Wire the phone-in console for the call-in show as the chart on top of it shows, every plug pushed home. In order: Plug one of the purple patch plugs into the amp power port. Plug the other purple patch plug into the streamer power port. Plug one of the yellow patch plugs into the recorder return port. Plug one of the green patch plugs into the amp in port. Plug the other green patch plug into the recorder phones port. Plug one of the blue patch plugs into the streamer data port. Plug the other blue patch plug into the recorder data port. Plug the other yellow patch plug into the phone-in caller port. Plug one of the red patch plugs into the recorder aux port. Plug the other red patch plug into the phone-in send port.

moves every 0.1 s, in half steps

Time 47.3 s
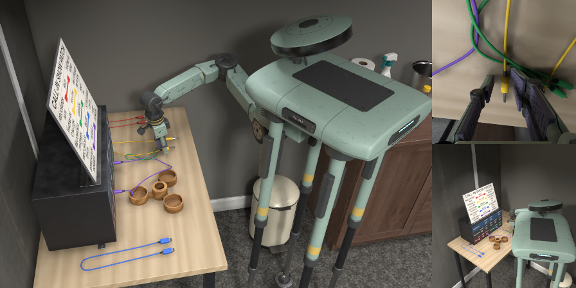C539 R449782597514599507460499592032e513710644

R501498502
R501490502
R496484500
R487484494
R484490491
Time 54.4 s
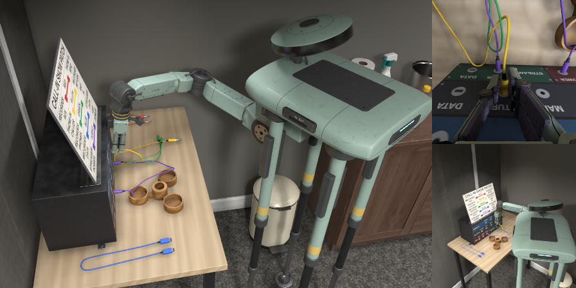C539 R410754562482598496523500403013e486716623

R498502501
R501502502
R503502501
hold
hold
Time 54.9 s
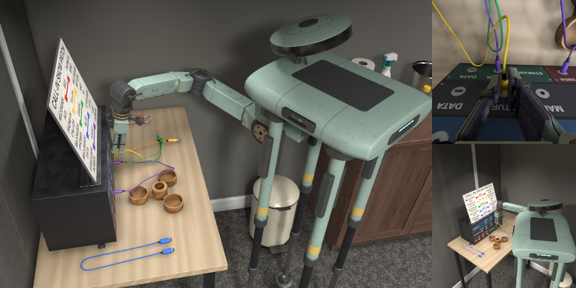C539 R410754562482598496524500403013e486716624

R503500501499500498511
hold
R500500500
hold
R507492501500502500500
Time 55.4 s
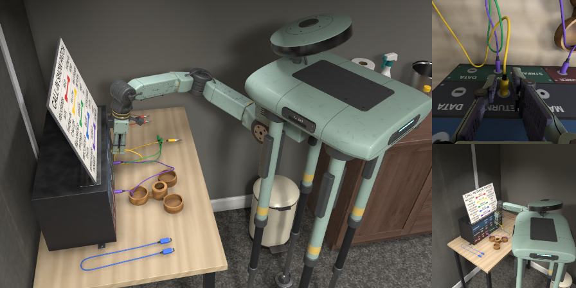C539 R410754562482598496524500403024e486716624

R522472506
R537466524500516500500
R551476546502538499500
R557496568502558499500
R559514582499574498500e561502555
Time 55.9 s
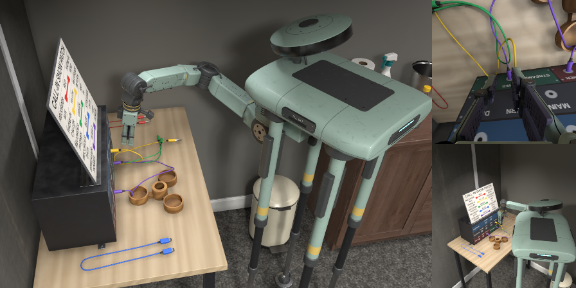C539 R421749571481598501498501400024e494712632

R557524589499580498500
R553528589499582496500e567478544
R552528591499586496500e569466537
R544526588499584498500
R538526584499582498500
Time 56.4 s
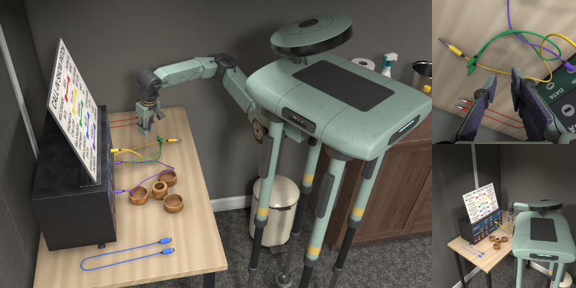C539 R434756595488599512429500429024e512709643

R534526579499578498500
R530522570499568498500
R521516554499552498500
R514510535500536500500
R507506517500516500500
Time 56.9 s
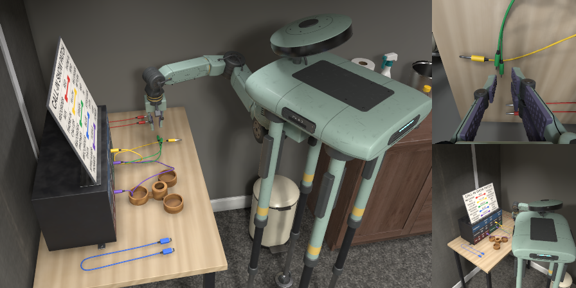C539 R441761611496599515403500478024e521709648

hold
hold
hold
R497516514500500500496
R494534528500498500500
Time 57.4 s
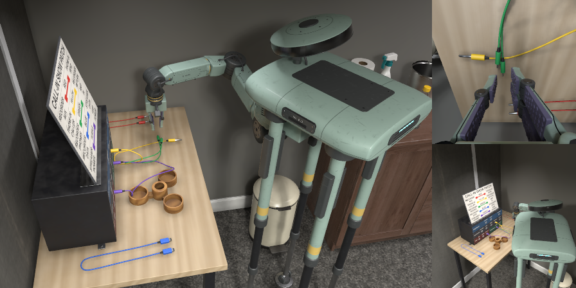C539 R441764614497599515402500479020e521710648

R493548542
R492554544
R494562535500498500500
R497562519
R501546493
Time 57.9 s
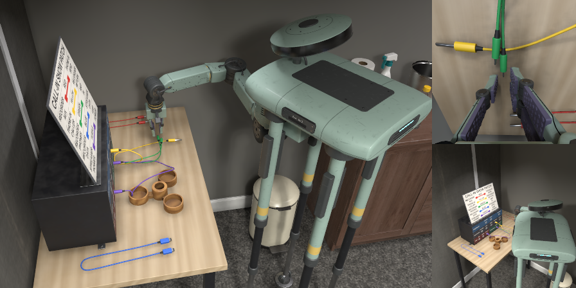C539 R439779622497599515403501477020e523718651

R506526472
R507510465
R508504467
R508500471
R507500474
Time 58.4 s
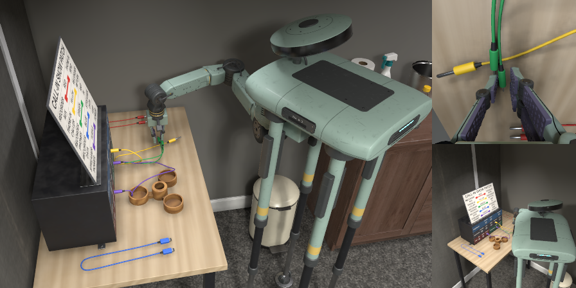C539 R441781613497599515403500477020e522719650

R502500484
R501500493
hold
hold
hold
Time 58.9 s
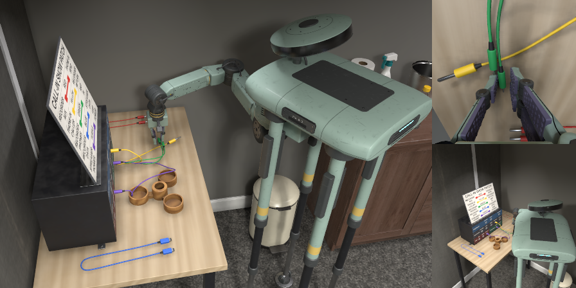C539 R442781612497599515403500477020e521718650

hold
hold
hold
hold
R503500492500496500500
R508500482500492500500
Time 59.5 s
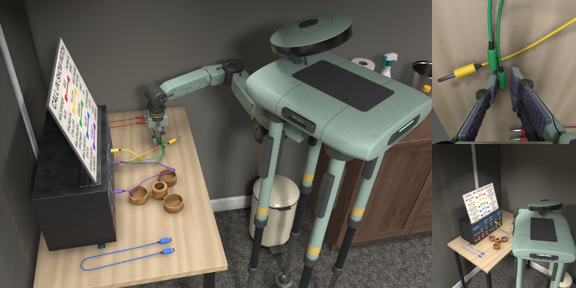C539 R442781611497599515403500476020e521719650

R508500477500492500500
R508500477500494500500
R505500485500496500500
hold
hold
